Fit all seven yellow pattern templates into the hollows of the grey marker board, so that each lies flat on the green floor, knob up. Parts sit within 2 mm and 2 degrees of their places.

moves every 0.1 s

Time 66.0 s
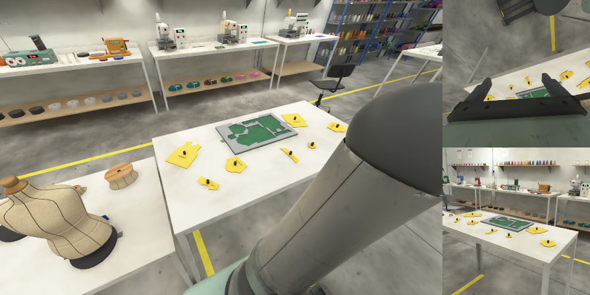C542 R624588326493594532401497486110e541528281

hold
B500497500
B500490500
B500480500
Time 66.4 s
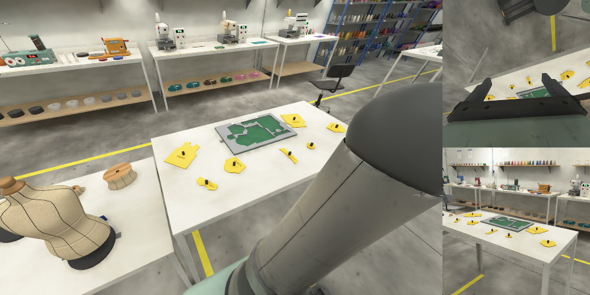C542 R624588326493594532401497486110e542528281

B500470500
B500460500
B500452501
B500446501
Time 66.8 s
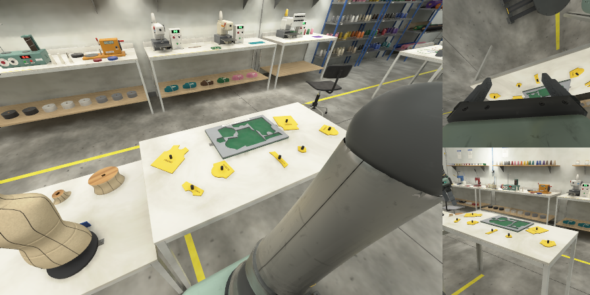C542 R624588326493594532401497486110e538528280

B500441500
B500437500
B500433500
B500433501
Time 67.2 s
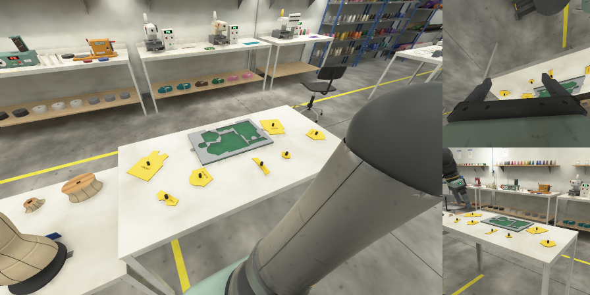C542 R624588326493594532401497486110e541528281

B500434501
B500436500
B499439500
B499444500
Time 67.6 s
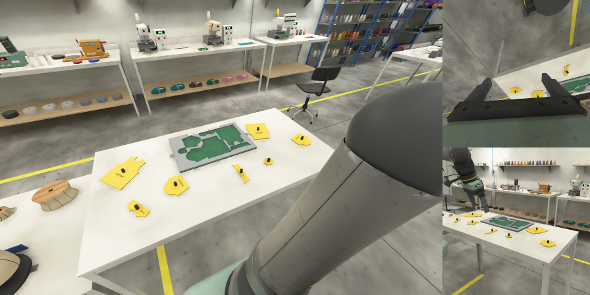C542 R624588326493594532401497486110e538529280

B500451501
B500458501
B500467500
B500476500
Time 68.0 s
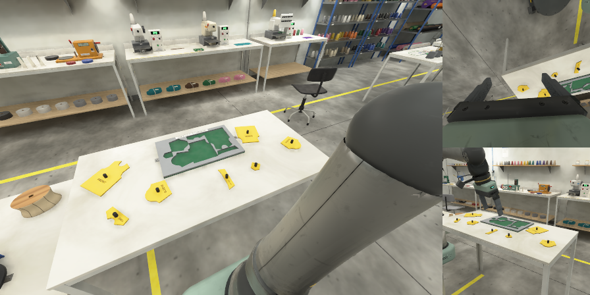C542 R624588326493594532401497486110e540529281

B500486500
hold
hold
hold
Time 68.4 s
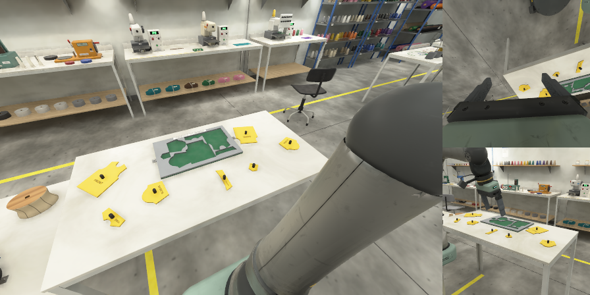C542 R624588326493594532401497486110e541529281

hold
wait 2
R501501502500499499500
R503506510498494497500
R506514522496487493500
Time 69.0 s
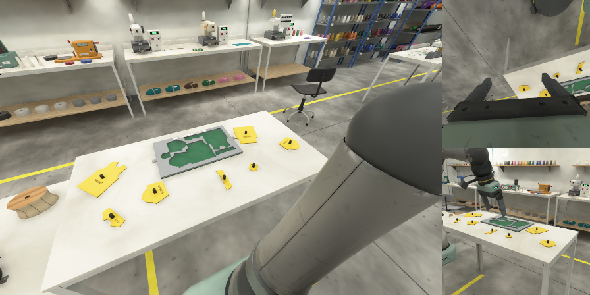C542 R624589328494595531402499482110e542529282

R510523537495479489500
R510529551493471485500
R508536566491463482500e513513538
R502540578491456480500e510517546
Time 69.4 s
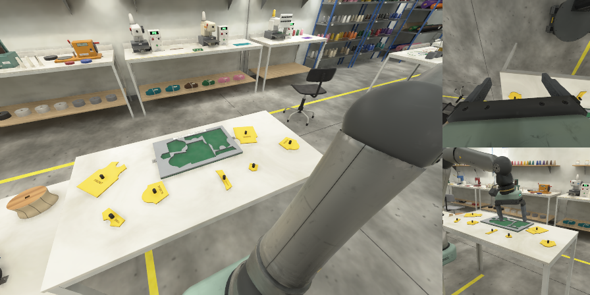C542 R628601349503598520420514442110e548533294

R494543589491451478500e506520549
R484544596491448477500e500522551
R472544599492447478500e494524552
R462543596493448479500e488525549
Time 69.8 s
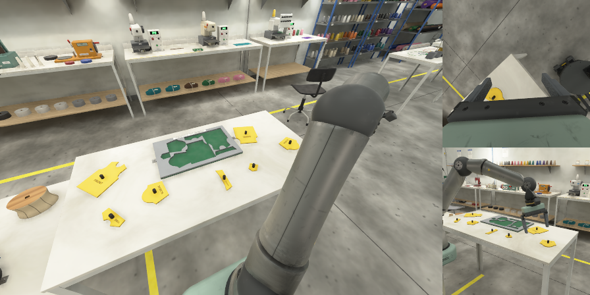C542 R622620390522596516490518402110e549543316

R454540588494451480500e483525544
R451535577495457482500e481523537
R453529562497464486500e482519529
R462522545498473490500
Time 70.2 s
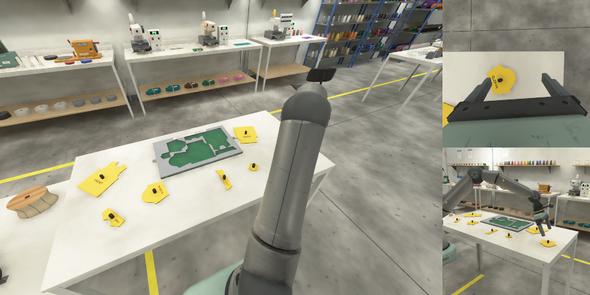C542 R602636424532591526555504417110e542553333

R476513527499483493500
R489506512500492497500
hold
hold
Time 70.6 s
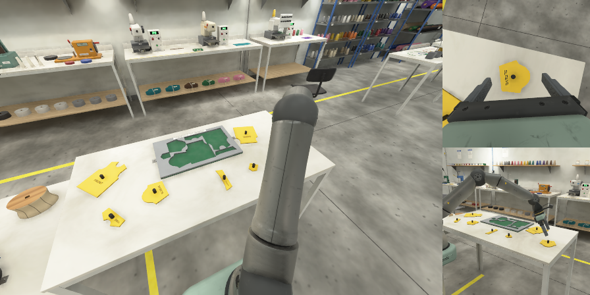C542 R595640431533589530568500427110e539556337

hold
hold
hold
R500507502500500500460
R500515505500500500460
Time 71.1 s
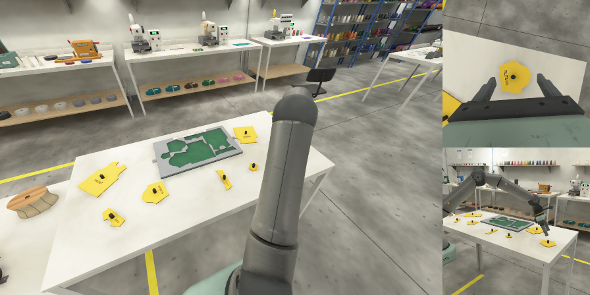C542 R595642432533589531568500426074e540556337

R500524507500500500460
R500530507500500500468
R500531506
R500527505501501499500
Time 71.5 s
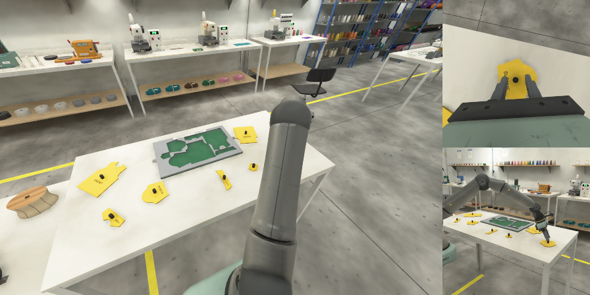C542 R595654434533589530568500426038e540562342

R500518503
R500509501500500500500
hold
hold
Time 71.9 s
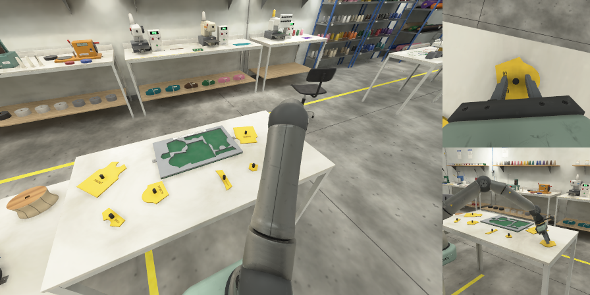C542 R595658435534589531567500426038e540565344

R499500500500500500462
hold
hold
hold
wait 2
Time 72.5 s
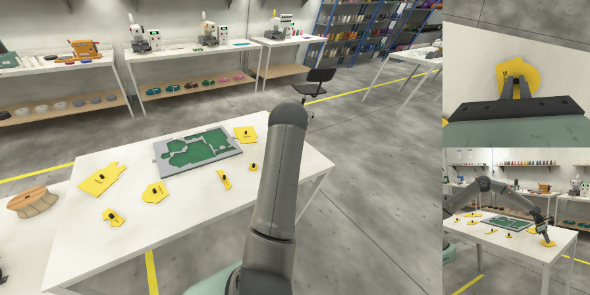C542 R595658435534589531567500426012e540565344

R500492500
R500484500
R499476500500499500500
R496473500
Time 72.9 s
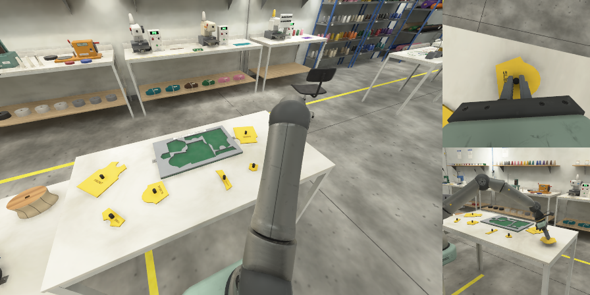C542 R595650435534589531568500427012e540562342

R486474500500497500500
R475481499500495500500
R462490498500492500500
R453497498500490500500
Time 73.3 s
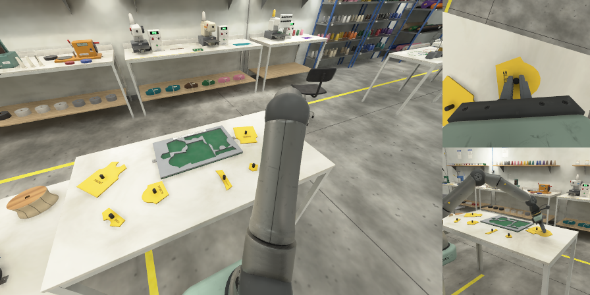C542 R585644435531589533573500432012e535556338

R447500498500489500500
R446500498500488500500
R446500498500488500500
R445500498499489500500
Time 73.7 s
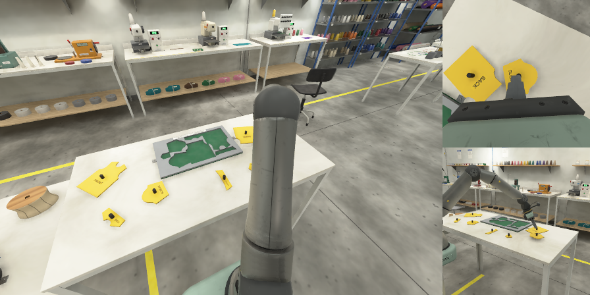C542 R558644434524589539585500447000e526550333

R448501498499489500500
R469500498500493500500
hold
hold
